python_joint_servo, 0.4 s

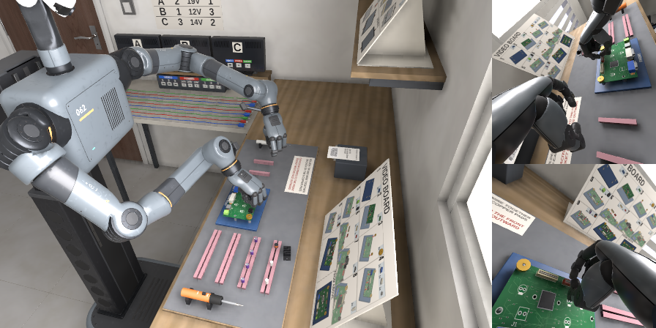R joints 39 7 -69 86 1 -92 92, 514 96 856, 0 0 -100, 96 -27 0, 0, tips 17 39 108, 24 52 110, 6 44 75, -13 40 67. L joints 20 75 -31 105 95 -51 -37, 537 312 914, 0 0 -100, -55 83 0, 16, tips 17 -23 108, 26 -69 109, 6 -44 75, -13 -40 66. Torso joints 712. Base. Camera 752 -691 1653, -24 75 -61, 96 26 -6
right.servo_j([0.676, 0.122, -1.199, 1.495, 0.018, -1.605, 1.605])
right.gripper.move(0.000)
right.move_thumb(0.017, 0.039, 0.108)
right.move_index(0.024, 0.052, 0.110)
right.move_middle(0.006, 0.044, 0.075)
right.move_ring(-0.013, 0.040, 0.067)
left.servo_j([0.347, 1.302, -0.545, 1.833, 1.665, -0.889, -0.643])
left.gripper.move(0.016)
left.move_thumb(0.017, -0.023, 0.108)
left.move_index(0.026, -0.069, 0.109)
left.move_middle(0.006, -0.044, 0.075)
left.move_ring(-0.013, -0.040, 0.066)
torso.move(0.712)
base.move(0.000, 0.000, 0.000)

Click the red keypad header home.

right.servo_j([0.665, 0.117, -1.212, 1.465, 0.008, -1.576, 1.617])
right.move_thumb(0.018, 0.042, 0.106)
right.move_index(0.024, 0.048, 0.108)
right.move_middle(0.006, 0.044, 0.072)
right.move_ring(-0.013, 0.040, 0.064)
left.servo_j([0.348, 1.301, -0.545, 1.831, 1.665, -0.889, -0.644])
left.move_thumb(0.017, -0.024, 0.107)
left.move_middle(0.006, -0.044, 0.074)
